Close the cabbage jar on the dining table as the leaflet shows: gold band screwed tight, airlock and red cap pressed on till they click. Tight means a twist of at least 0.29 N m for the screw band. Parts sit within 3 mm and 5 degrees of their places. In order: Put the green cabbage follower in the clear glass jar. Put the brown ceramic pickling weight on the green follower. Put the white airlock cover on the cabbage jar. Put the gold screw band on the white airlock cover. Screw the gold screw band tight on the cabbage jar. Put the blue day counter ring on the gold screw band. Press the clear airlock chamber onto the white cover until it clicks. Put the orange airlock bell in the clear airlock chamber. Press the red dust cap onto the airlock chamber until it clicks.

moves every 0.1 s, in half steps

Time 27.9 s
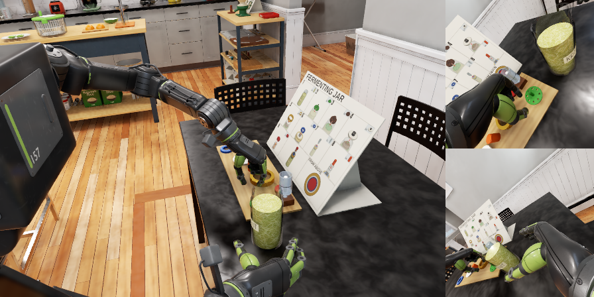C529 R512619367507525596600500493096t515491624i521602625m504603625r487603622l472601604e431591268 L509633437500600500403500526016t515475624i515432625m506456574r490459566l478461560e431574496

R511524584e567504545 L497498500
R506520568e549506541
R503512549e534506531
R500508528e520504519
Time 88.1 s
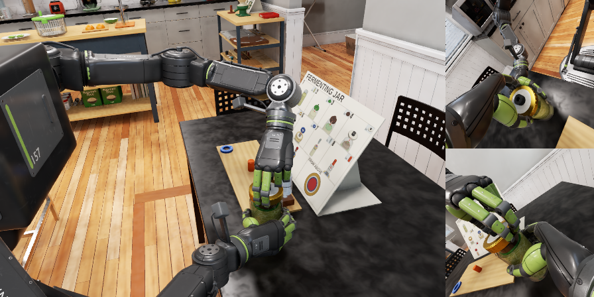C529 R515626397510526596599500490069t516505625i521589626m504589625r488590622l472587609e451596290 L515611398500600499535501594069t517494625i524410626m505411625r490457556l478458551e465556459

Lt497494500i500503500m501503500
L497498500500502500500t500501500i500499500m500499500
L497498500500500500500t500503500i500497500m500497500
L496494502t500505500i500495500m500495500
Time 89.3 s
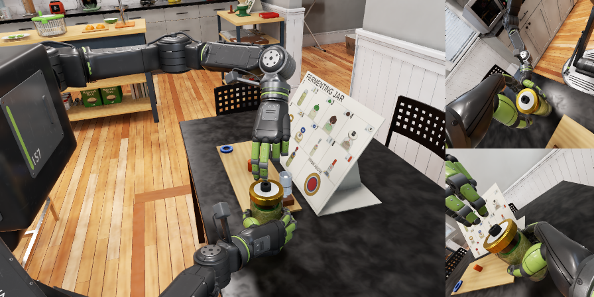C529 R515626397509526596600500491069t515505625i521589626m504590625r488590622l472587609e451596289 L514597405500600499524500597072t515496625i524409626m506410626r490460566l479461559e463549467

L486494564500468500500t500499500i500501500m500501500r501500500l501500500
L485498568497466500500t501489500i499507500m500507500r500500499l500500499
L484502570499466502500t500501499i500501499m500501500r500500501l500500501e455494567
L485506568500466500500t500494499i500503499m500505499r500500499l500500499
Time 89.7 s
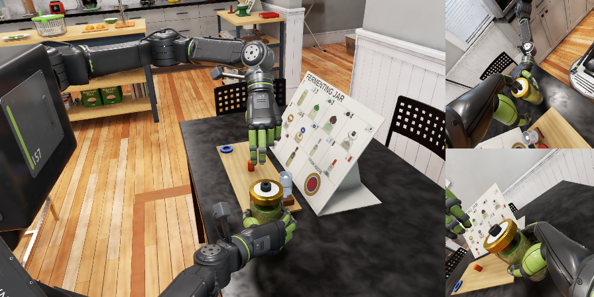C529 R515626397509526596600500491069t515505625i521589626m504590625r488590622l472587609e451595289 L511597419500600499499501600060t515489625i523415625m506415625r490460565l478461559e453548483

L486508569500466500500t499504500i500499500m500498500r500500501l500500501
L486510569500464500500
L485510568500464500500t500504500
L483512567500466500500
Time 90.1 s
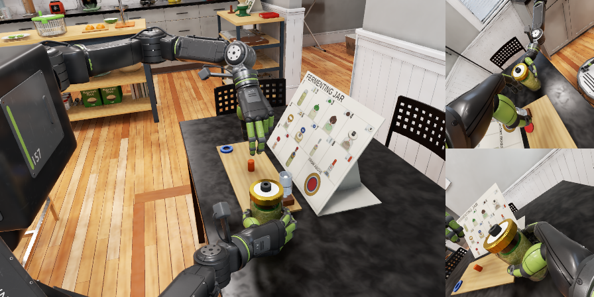C529 R515626397509526596600500491069t515505625i521589626m504590625r488590622l472587609e452595289 L508599434501600499472501596063t515492625i523414626m506414625r490460566l478461560e442549495

L486514567500466500500e450494539
L486514567502466501500
L485514565500466500500
L486516567500466500500
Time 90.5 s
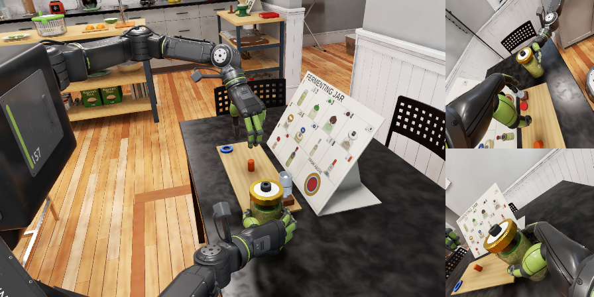C529 R515626397508526596600500491069t515505625i521589626m504590625r488590622l472587609e451595289 L505603449501600499448501586064t515492624i523414626m506414625r490460566l478461560e430548503

L486516567500466500500
L486518564500466500500
L486518564502466501500
L486518564502466501500
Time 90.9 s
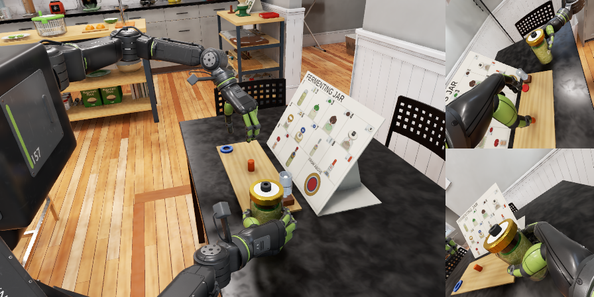C529 R515626397508526596600500491069t515505625i521589626m504590625r488590622l472587609e451595289 L503607464500600499428501570064t515492624i523414626m506414625r490460566l478461560e419549508

L485520565500464500500
L486520564500466500500
L486522564500466500500
L486524564501466498500
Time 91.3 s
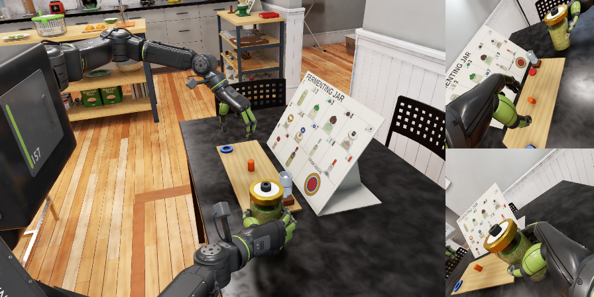C529 R515626397508526596600500491069t515505625i521589626m504590625r488590622l472587609e451595289 L500613478500600499413501548064t515492624i523414626m506414625r490460566l478461560e410549511

L487524562503466500500e471496507
L486524561502466501500e478496505
L487524559500466500500e478498505
L487528562500466500500
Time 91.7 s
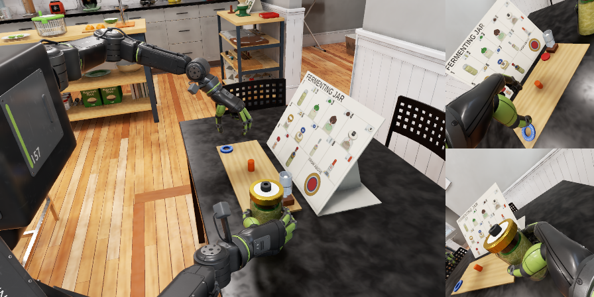C529 R515626397508526596600500491069t515505625i521589626m504590625r488590622l472587609e451595289 L497619492500600499403500524064t515492624i523414626m506414625r490460566l478461560e404549512

L488530565501468498500
L485536565501474498500
L486544564500484500500
Rt500528497i500487500r500495501 L488548558
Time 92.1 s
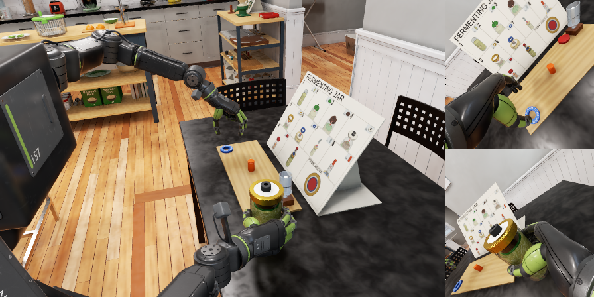C529 R515626397508526596600500491069t515505625i521589626m504590625r488591622l472587609e451595289 L495628506500600499400500508064t515492624i523414626m506414625r490460566l478461560e401550513

L491542539
L495534519
Rr500497500 L498516506
L497504500
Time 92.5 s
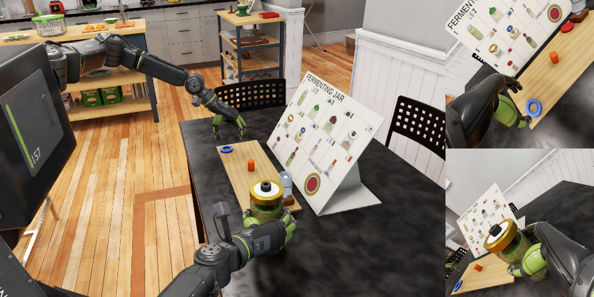C529 R515626397508526596600500491069t515505625i521589626m504590625r487591622l472587609e451595289 L494634510500600499400500509064t515492624i523414626m506414625r490460566l478461560e403552512

hold
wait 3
L499494494
hold
hold
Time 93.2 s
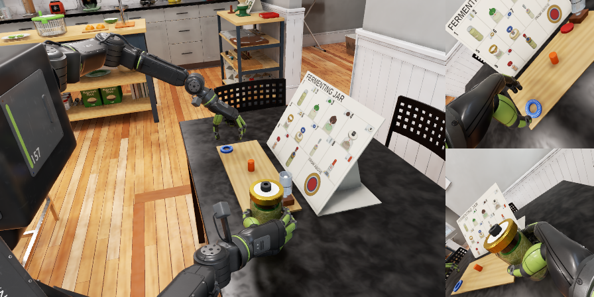C529 R515626397508526596600500491069t515505625i521589626m504590625r487591622l472587609e451595289 L494634510500600499400500509064t515492624i523414626m506414625r490460566l478461560e403552512

hold
L491508495
L485518493502500501500
L484528494
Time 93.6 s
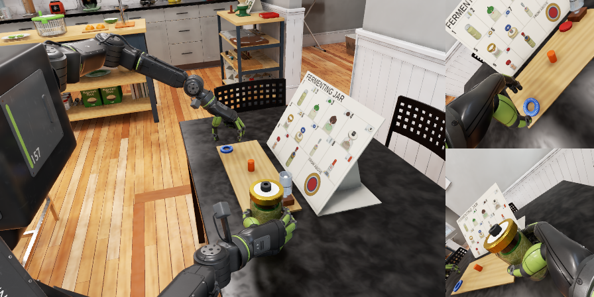C529 R515626397508526596600500491069t515505625i521589626m504590625r487591622l472587609e451595289 L492636509500600500400500509064t515492624i523414626m506414625r490460566l478461560e403552512

L487534494
L493534496
L497528497t500494500i500505500m500506500
L498516499t500488500i500511500m500512500
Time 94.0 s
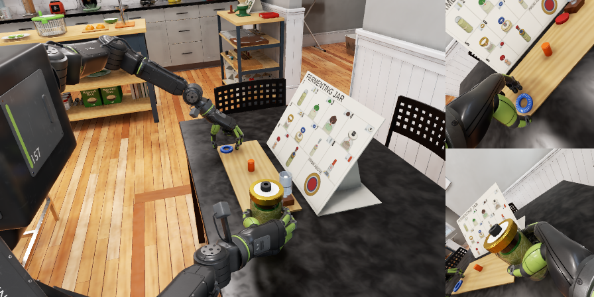C529 R515626397508526596600500491069t515505625i521589626m504590625r487591622l472587609e451595289 L491643509500600500400500509063t515492624i523414626m506414625r490460566l478461560e404555512

Lt500488500i500511500m500512500
Lt500499500i500501500m500501500
Lt500495499i500502499m500502499r500500499l501500499
Lt501489498i500504499m500504498r500500497l501500497
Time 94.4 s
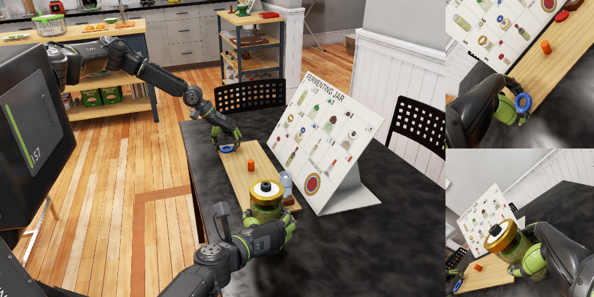C529 R515626397508526596600500491069t515505625i521589626m504590625r487591622l472587609e451595289 L491644509500600500400500509044t515482624i523423625m506423625r490460565l479461559e404555512

Lt501487498i500506499m500507499
Lt501488498i500507499m500507499r500500497l501500497
Lr500500497l501500497
L500494497
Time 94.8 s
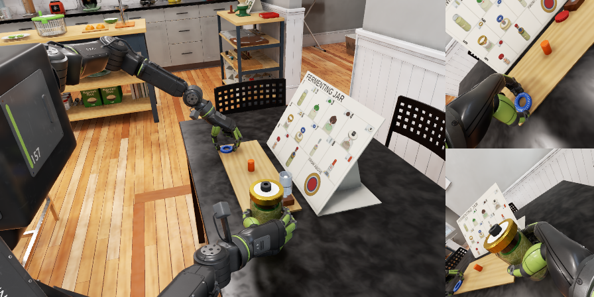C529 R515626397508526596600500491069t515505625i521589626m504590625r487591622l472587609e451595289 L491644509500600500400500509042t515481624i524424625m506424625r490460561l479461555e405555512

L500482497r500500497l500500498
L499464494
L502444478501502498500t500488498r500499497l500500498
L505432460
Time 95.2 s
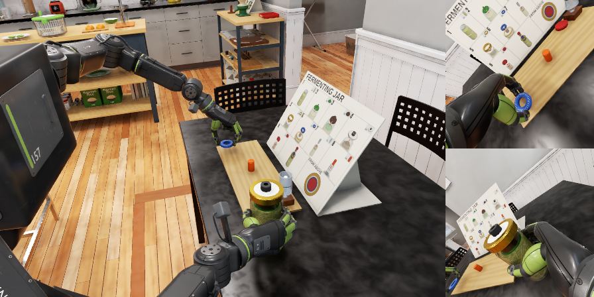C529 R515626397508526596600500491069t515505625i521589626m504590625r487591622l472587609e451595289 L492636506500600500400500510042t515481624i524424625m506424625r490460558l479461553e402553512

R498498499 L511426436500506500500e495478503
L514430423500508500500t501488498r500499498l500499499
L517434410500510500500
L517442408499510502500
